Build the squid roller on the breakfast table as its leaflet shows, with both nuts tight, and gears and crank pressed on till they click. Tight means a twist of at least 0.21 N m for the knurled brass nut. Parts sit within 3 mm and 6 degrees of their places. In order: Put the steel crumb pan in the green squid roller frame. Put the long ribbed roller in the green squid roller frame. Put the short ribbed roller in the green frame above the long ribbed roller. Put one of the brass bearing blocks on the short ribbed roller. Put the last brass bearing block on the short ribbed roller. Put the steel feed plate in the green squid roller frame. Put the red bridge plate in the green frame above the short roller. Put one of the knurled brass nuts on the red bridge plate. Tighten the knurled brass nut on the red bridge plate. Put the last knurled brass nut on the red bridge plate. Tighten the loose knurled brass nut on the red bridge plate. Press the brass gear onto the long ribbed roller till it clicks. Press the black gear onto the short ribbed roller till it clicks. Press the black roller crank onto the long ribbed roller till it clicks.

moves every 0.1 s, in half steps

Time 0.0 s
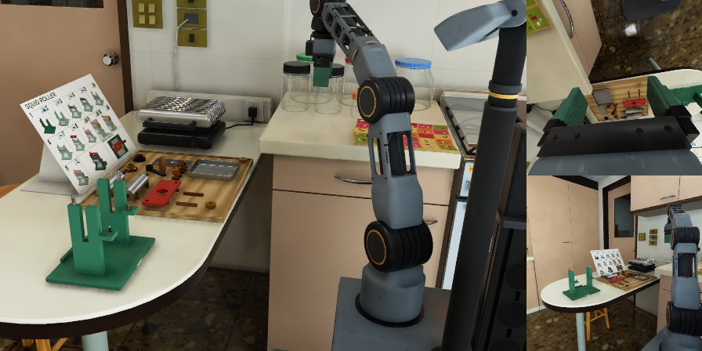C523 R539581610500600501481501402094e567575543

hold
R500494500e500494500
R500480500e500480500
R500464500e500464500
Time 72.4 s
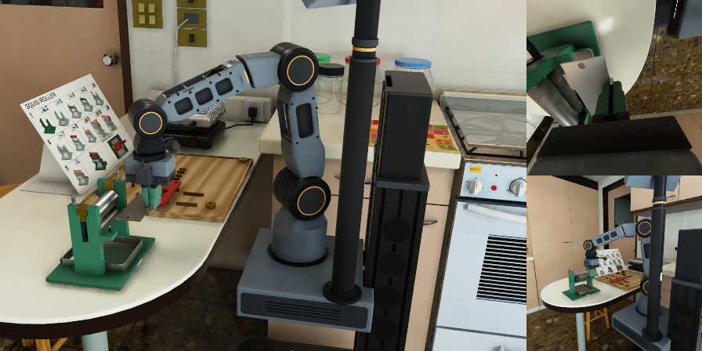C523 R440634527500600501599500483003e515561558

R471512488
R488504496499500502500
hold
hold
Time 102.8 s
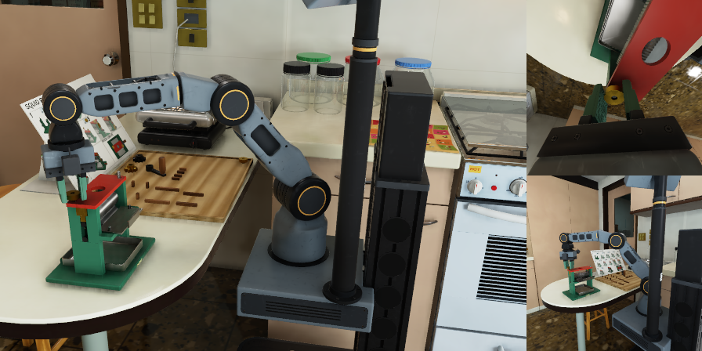C523 R403622511500600500594500535027e481577544

R500500500500608500500
R498500499501608498500
R498500499501610498500
R498500499500608500500
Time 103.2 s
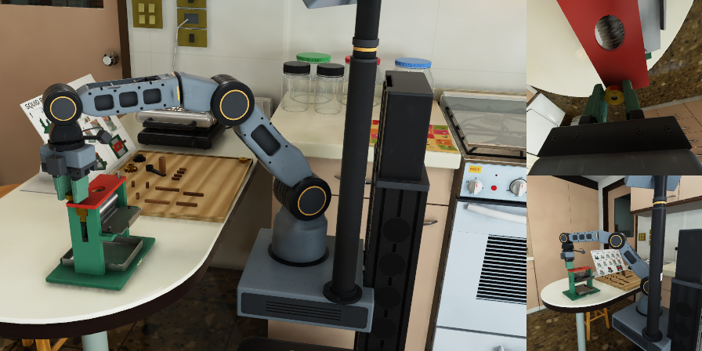C523 R404622511500600500595500467027e481577544

R498500499500608500500
R498500499502608501500
R497500500502608501500
R497500500500608500500
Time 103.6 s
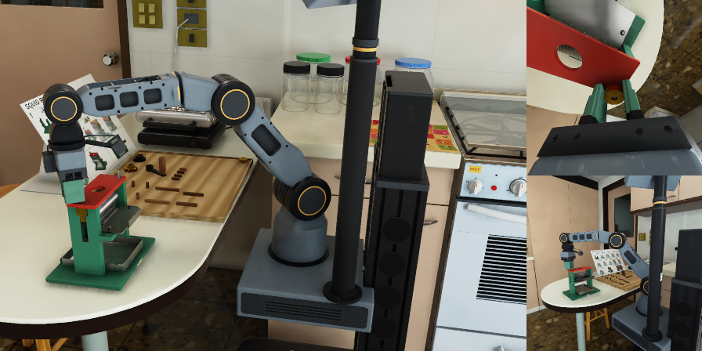C523 R404622511500600500544500410027e481577544

R497500500500608500500
R497500500501608498500
R497500500501610498500
R497500500502608501500
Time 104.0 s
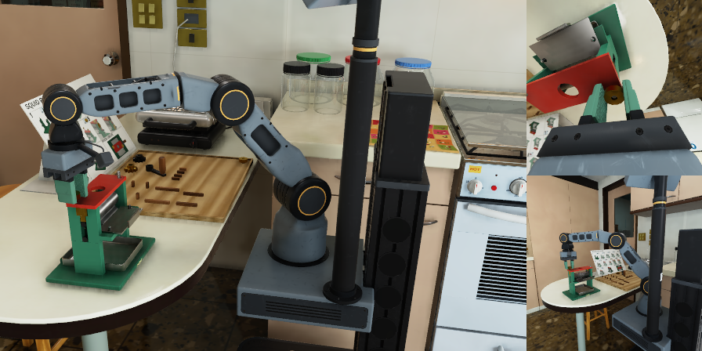C523 R404622511500600500468500405027e481577544

R497500500502610501500
R499500502502608501500
R499500502502608501500
R499500502501608498500
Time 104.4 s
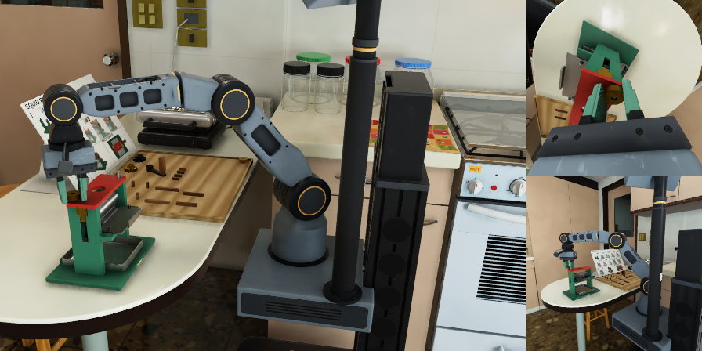C523 R404622511500600500406499465027e481577544

R499500502501610498500
R499500502503610500500
R499500502503608500500
R499500502501600498500
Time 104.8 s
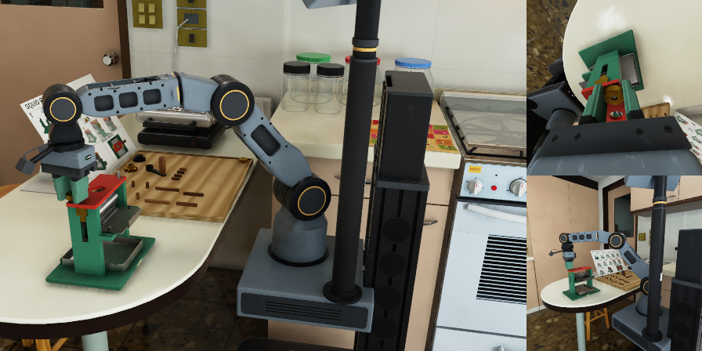C523 R403623511500600500409500541027e481577544

R499500502500566500500
hold
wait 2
R499500502500500500514
R499500502500500500510
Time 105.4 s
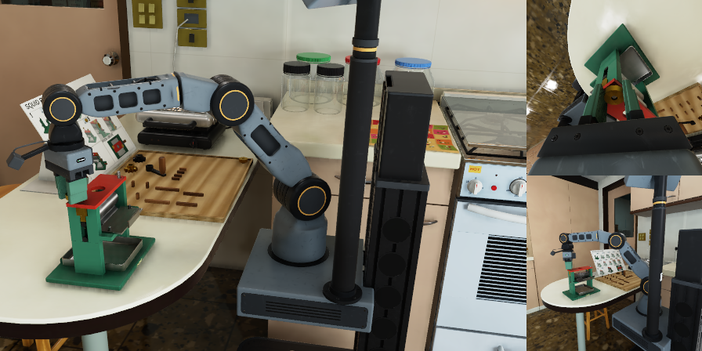C523 R403623511500600500425500566027e481577544

hold
hold
hold
hold
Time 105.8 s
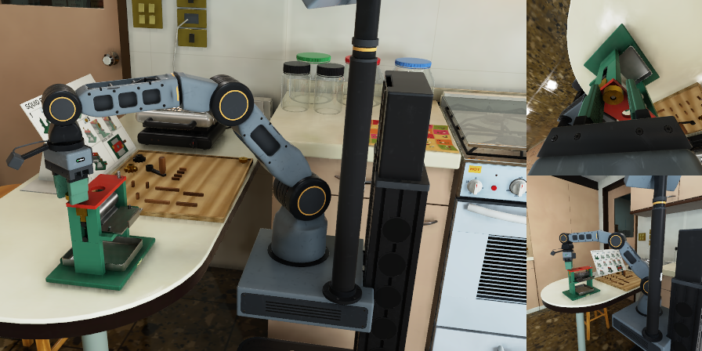C523 R403623511500600500425500566037e481577544

R501500498500476500500
R500500500500434500500
R500500500500404500500
R500500500500392500500
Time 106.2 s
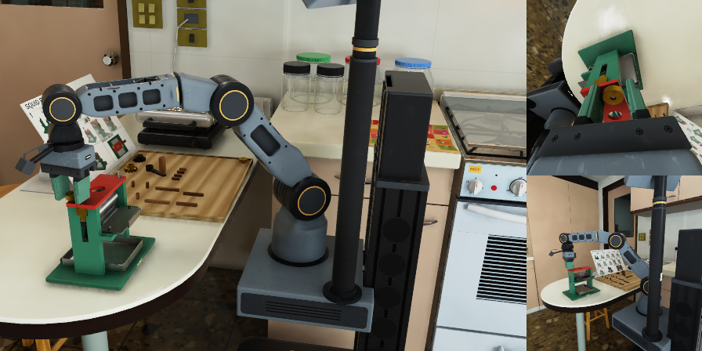C523 R403623511500600500402500522037e481577544

R500500500500392500500
R500500500498392499500
R502500501498392499500
R500500500500392500500
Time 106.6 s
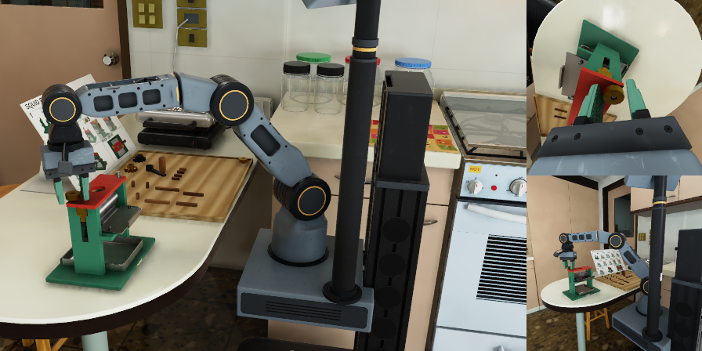C523 R403623511500600500415500447037e481577544

R500498500499392502500
R500500500498390499500
R502500501498392499500
R500500500500394500500
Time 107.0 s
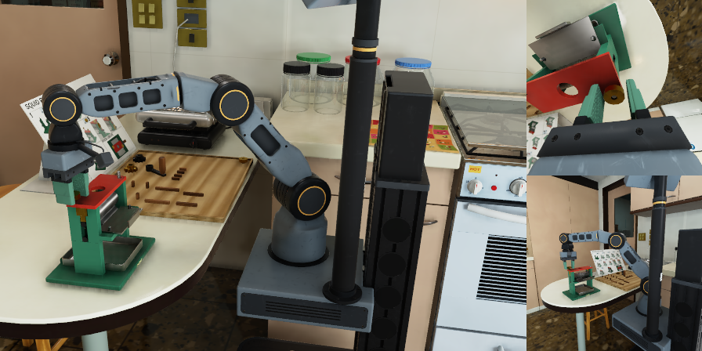C523 R403623511500600500478500402037e481577544

R500500500499392502500
R500500500500392500500
R500500500500392500500
R500500500500392500500
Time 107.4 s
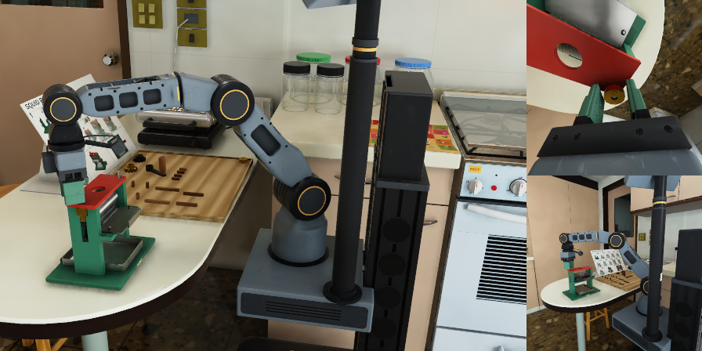C523 R403623511500600500545500411037e481577544

R500500500498392499500
R500498500498392499500
R500500500500392500500
R500500500499392502500
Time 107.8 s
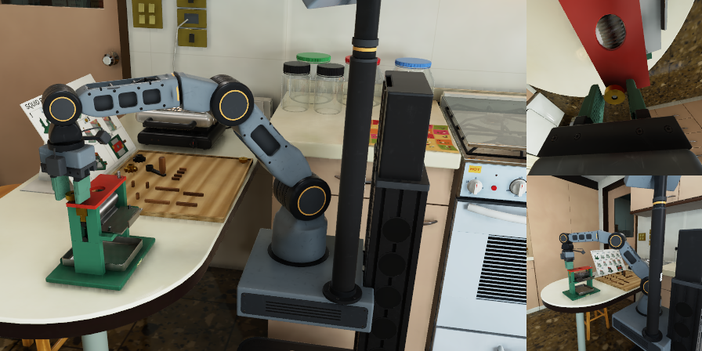C523 R403623511500600500595500468037e481577544

R500500500500392500500
R499500502500392500500
R500500500500390500500
R500500500498390499500
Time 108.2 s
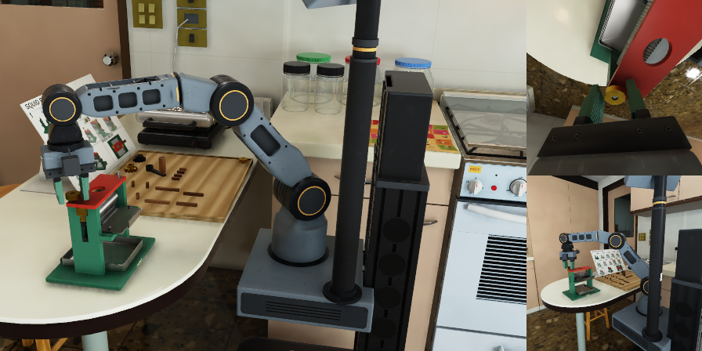C523 R403623511500600500585500553037e481577544

R500500500498392499500
R500500500499392502500
R502500501499392502500
R502498501500390500500
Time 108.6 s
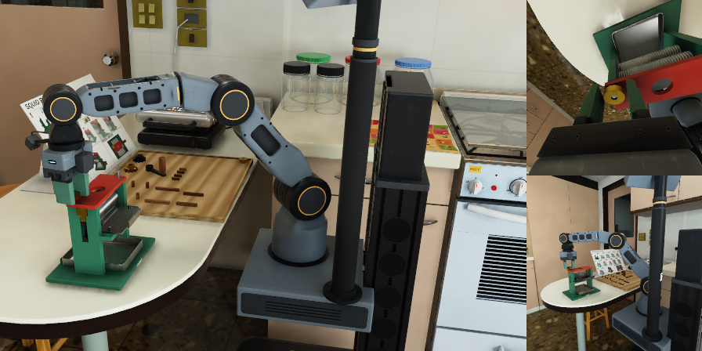C523 R404623511500600500522500598037e481577544

R499500502500416500500
R500500500500458500500
R500500500
R500500500500498500500
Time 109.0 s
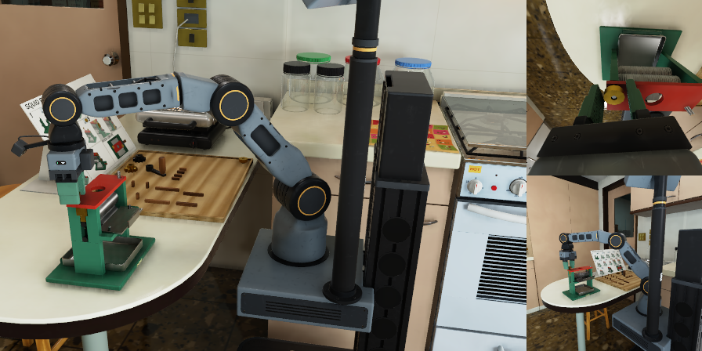C523 R403623511500600500493500600037e481577544

R500500500500500500484
hold
hold
hold
hold
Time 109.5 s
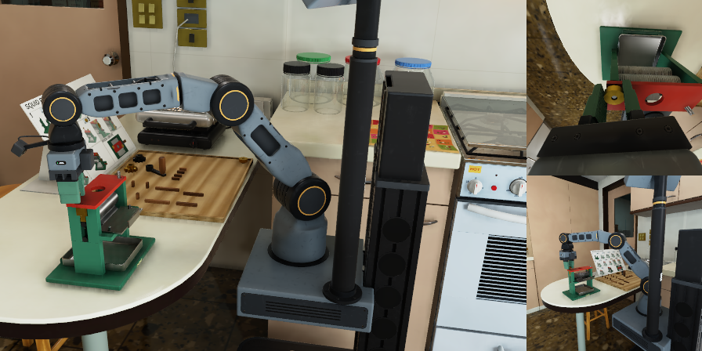C523 R403623511500600500493500600027e481577544

hold
R500500500500524500500
R500500500500566500500
R500500500500596500500
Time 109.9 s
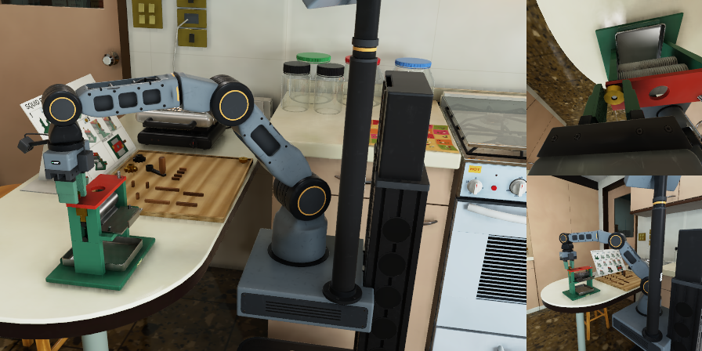C523 R403623511500600500524500597027e481577544

R500500500500606500500
R500500500500608500500
R500500500500608500500
R500500500500608500500
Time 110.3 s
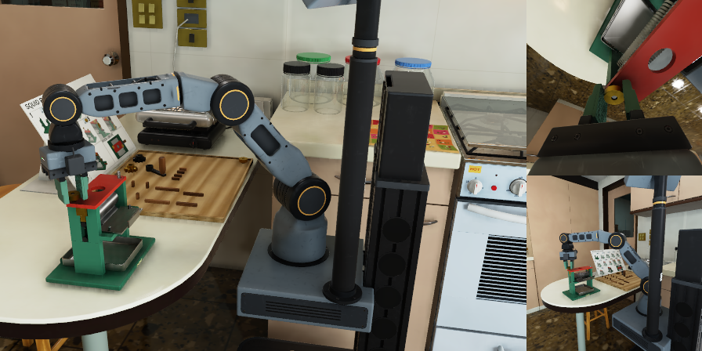C523 R403623511500600500585500553027e481577544

R500500500501608498500
R500500500501610498500
R500500500503608500500
R498500499503608500500
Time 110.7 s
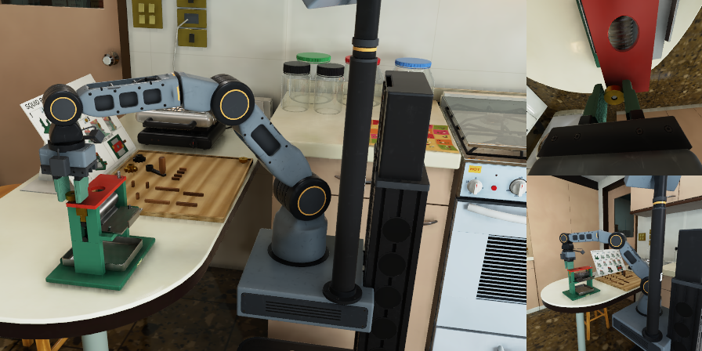C523 R404623511500600500597500477027e481577544

R498500499500608500500
R498500499500610500500
R498500499500610500500
R497500500500610500500
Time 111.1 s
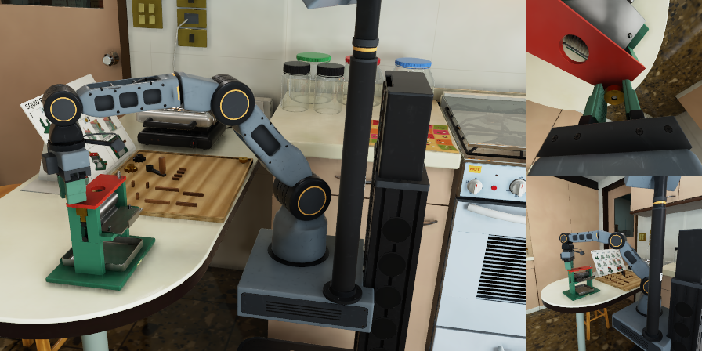C523 R404623511500600500553500415027e481577544

R497500500500608500500
R497500500502610501500
R497500500502608501500
R497500500500608500500
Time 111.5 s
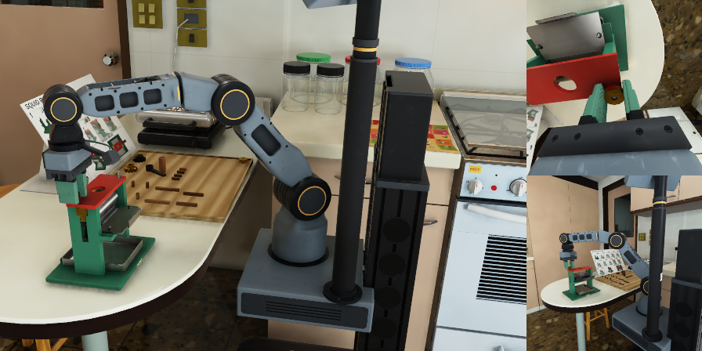C523 R404623511500600500477500403027e481577544

R497500500500608500500
R497500500503610500500
R499500502503608500500
R499500502502610501500
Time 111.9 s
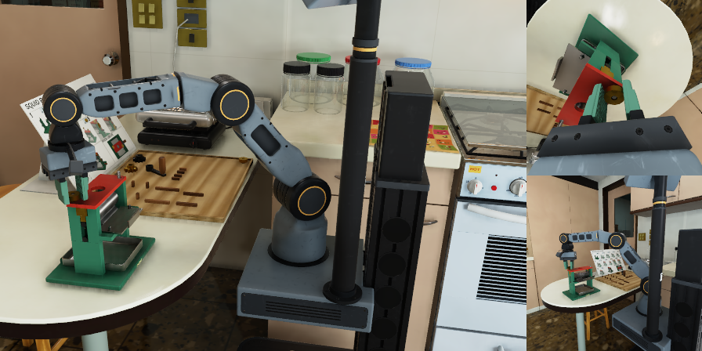C523 R404623511500600500415500448027e481577544

R499500502502610501500
R499500502500610500500
R499500502500608500500
R499500502500608500500
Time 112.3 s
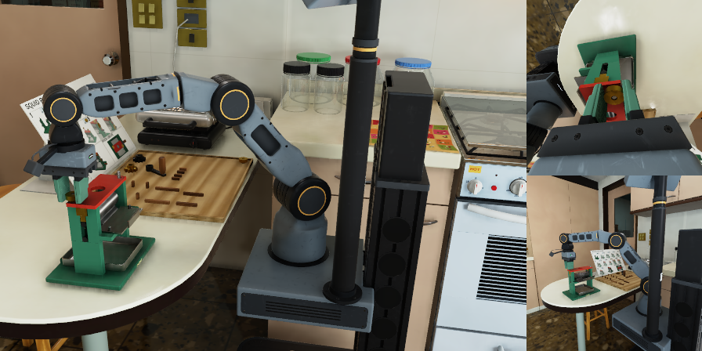C523 R403623511500600500403500523027e481577544

R499500502501610498500
R499500502501586498500
R499500502500544500500
hold
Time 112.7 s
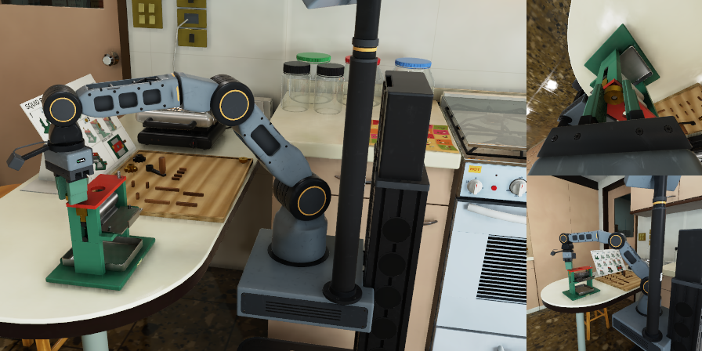C523 R403623511500600500425500566027e481577544

hold
R499500502500500500515
R499500502500500500510
hold
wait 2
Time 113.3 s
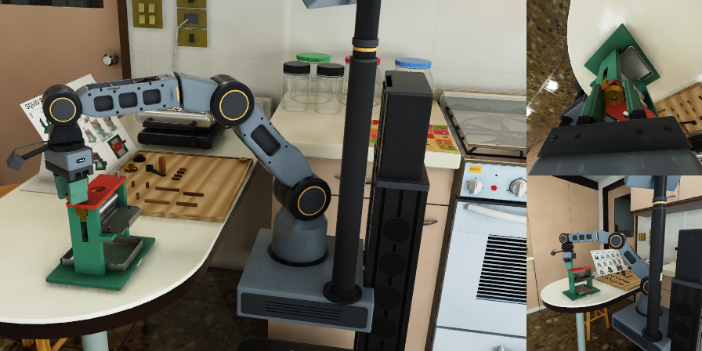C523 R403623511500600500426500567036e481577544

hold
hold
hold
R500500500500492500500
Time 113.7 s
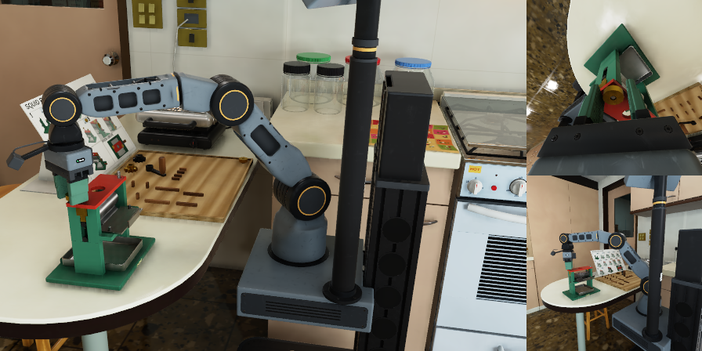C523 R403623511500600500425500567037e481577544

R500500500500456500500
R500500500500416500500
R500500500500396500500
R500500500500392500500
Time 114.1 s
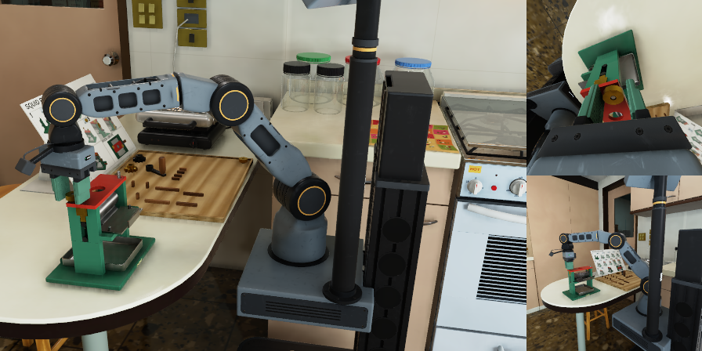C523 R403623511500600500403500523037e481577544

R500500500500392500500
R500500500500392500500
R500500500498390499500
R500500500498392499500
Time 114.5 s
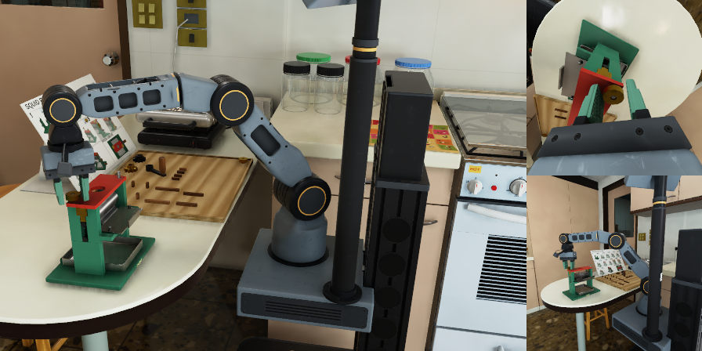C523 R403623511500600500415500447037e481577544

R500500500497392500500
R502498501499390502500
R502498501500392500500
R500500500500392500500
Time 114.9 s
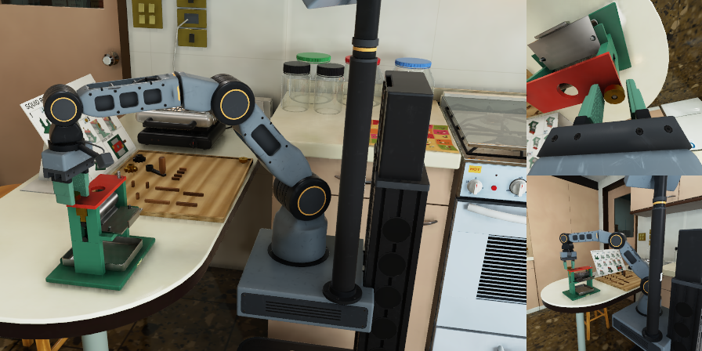C523 R403623511500600500478500403037e481577544

R498500499500392500500
R500500500500390500500
R500500500500392500500
R500500500498392499500
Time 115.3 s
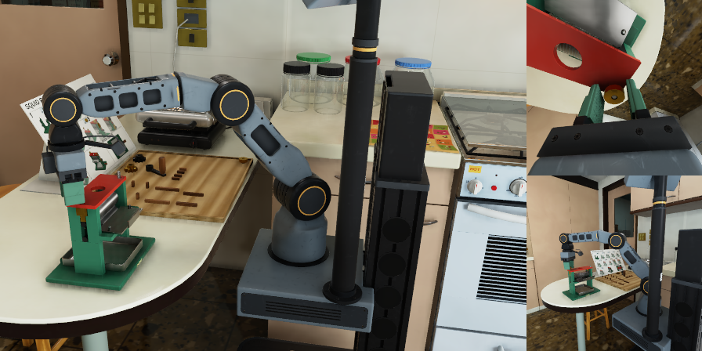C523 R403623511500600500554500416037e481577544

R500500500498394499500
R500500500500392500500
R502500501500392500500
R502500501500392500500
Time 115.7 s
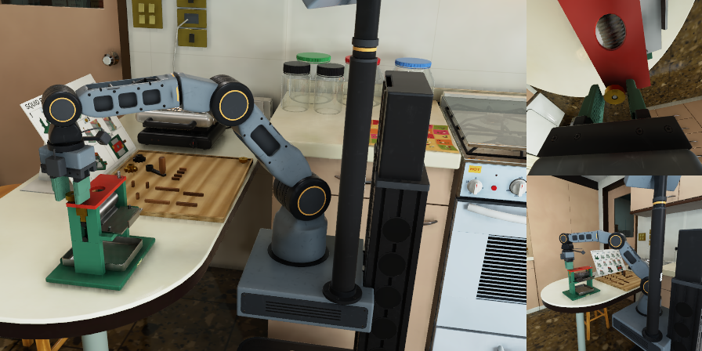C523 R403623511500600500597500478037e481577544

R500500500499392502500
R500500500499392502500
R500500500498392499500
R500500500500390500500
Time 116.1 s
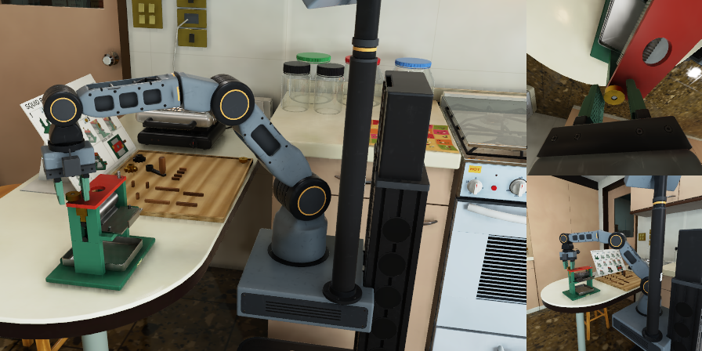C523 R403623511500600500585500553037e481577544

R500500500500392500500
R500498500500390500500
R499500502498392499500
R500500500498398499500
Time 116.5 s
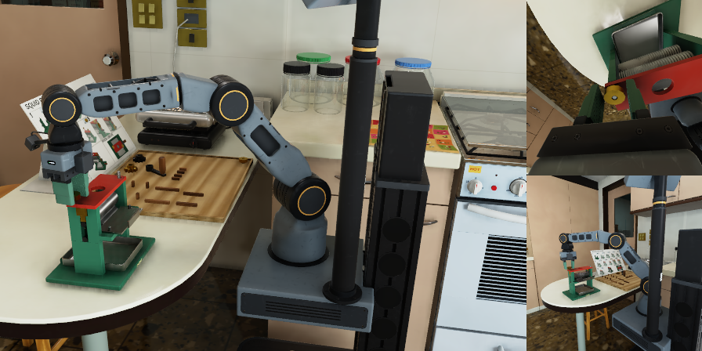C523 R403623511500600500523500597037e481577544

R500500500500436500500
R500500500499474502500
hold
R502500501500500500484
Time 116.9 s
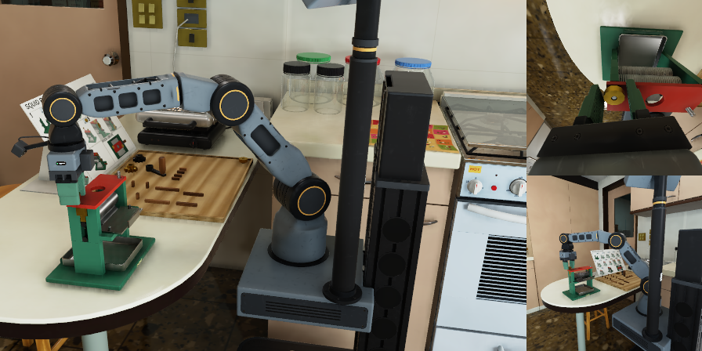C523 R403623511500600500493500600037e481577544

R500500500
hold
hold
hold
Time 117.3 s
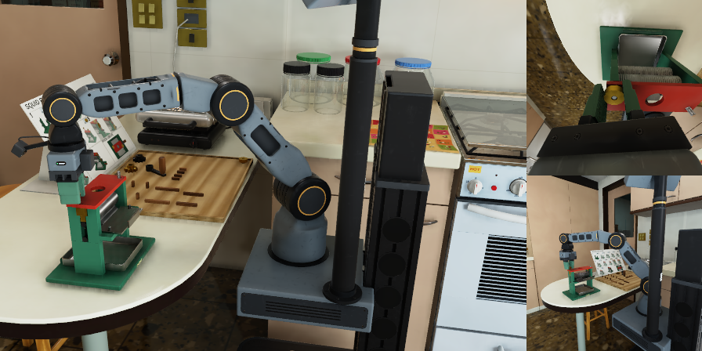C523 R403623511500600500494500600027e481577544

hold
R500500500500508500500
R500500500500544500500
R500500500500584500500
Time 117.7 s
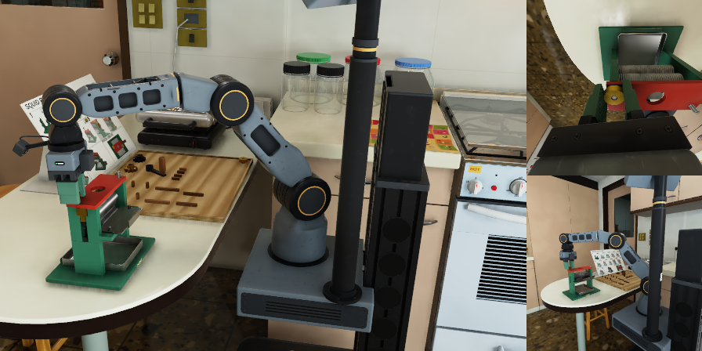C523 R403623511500600500506500600027e481577544

R500500500500604500500
R500500500500608500500
R500500500503610500500
R500500500503608500500
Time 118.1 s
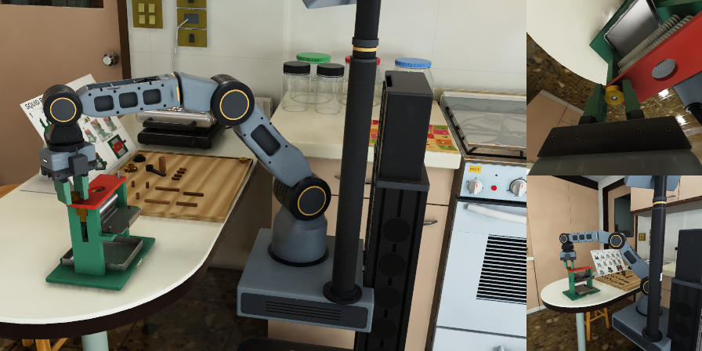C523 R403623511500600500574500568027e481577544

R500500500501608498500
R500500500500610500500
R500500500500610500500
R500500500501608498500
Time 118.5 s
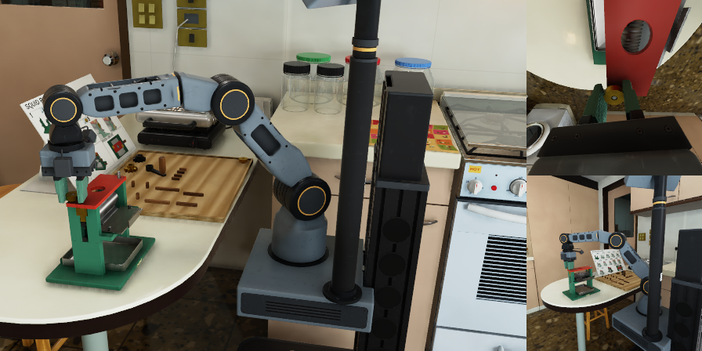C523 R404623511500600499600500495027e481577544

R500500500501608498500
R500500500501610498500
R498500499500608500500
R497500500500606500500
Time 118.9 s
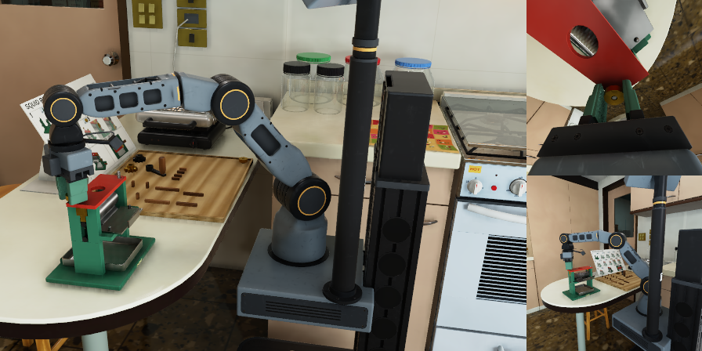C523 R404623511500600499568500426027e481577544

R497500500501608498500
R497500500501608498500
R497500500502610501500
R497500500502610501500
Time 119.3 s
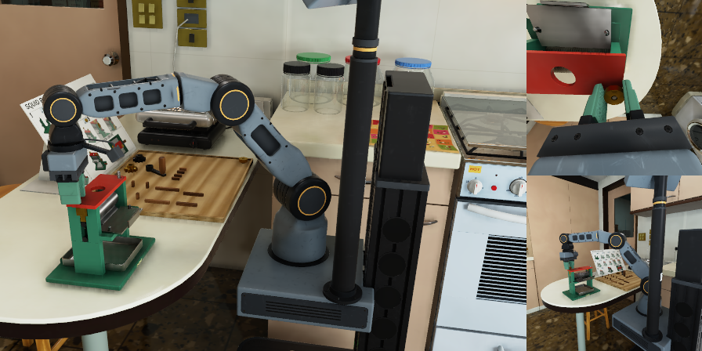C523 R404623511500600500506500400027e481577544

R497500500502610501500
R499500502502608501500
R499500502502610501500
R499500502501608498500
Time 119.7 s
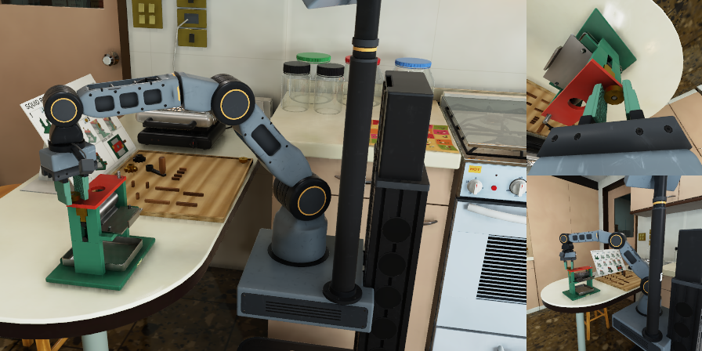C523 R404623511500600500433500425027e481577544

R499500502501610498500
R499500502503608500500
R499500502503608500500
R499500502502608501500
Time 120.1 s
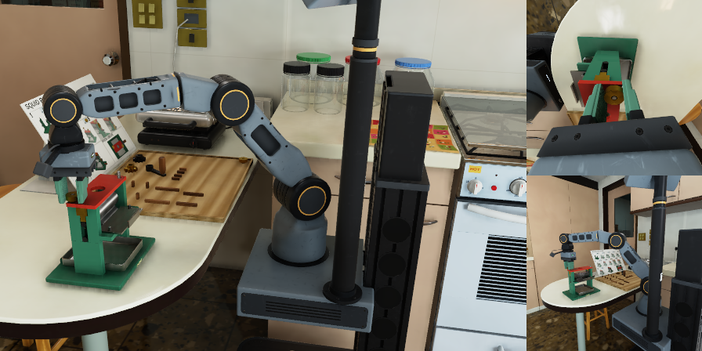C523 R403623511500600500400500505027e481577544

R499500502500608500500
R499500502500602500500
R499500502500566500500
hold
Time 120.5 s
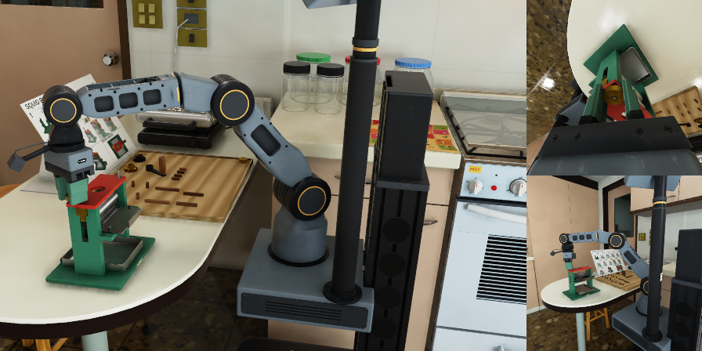C523 R403623511500600500424500565027e481577544

hold
hold
R499500502500500500515
R499500502500500500510
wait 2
